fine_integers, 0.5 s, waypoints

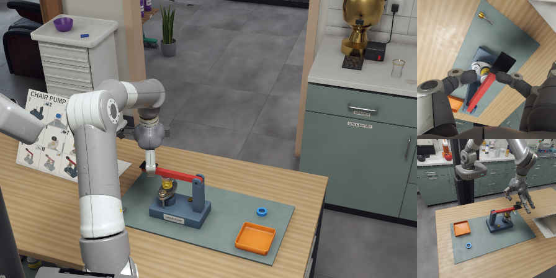R 659 49 213, 5 5 -100, 97 24 6, 34, tips 0 -30 158, 30 124 158, 0 28 160, -30 124 158. Camera -760 -340 1285, 83 11 -55, 13 -99 -1
65932,4905,21281,19241,24647,1073,3424,0,-2990,15797,3034,12414,15755,0,2765,16009,-3034,12413,15757

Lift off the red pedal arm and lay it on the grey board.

67388,949,21513,22949,20668,797,3459,0,-2976,15803,3034,12457,15739,0,2776,16001,-3034,12456,15739
